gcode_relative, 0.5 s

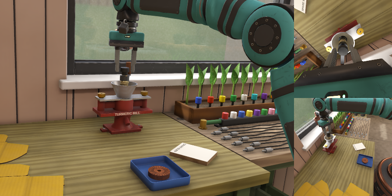R 853 248 215, 0 0 -100, 17 99 0, 40. Camera -184 552 372, 91 -34 -23, -34 -94 7

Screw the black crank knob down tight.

G91 G1 X-0.1 Y-1.1 Z0.1 A0.0 B0.1 C57.4 S40.5
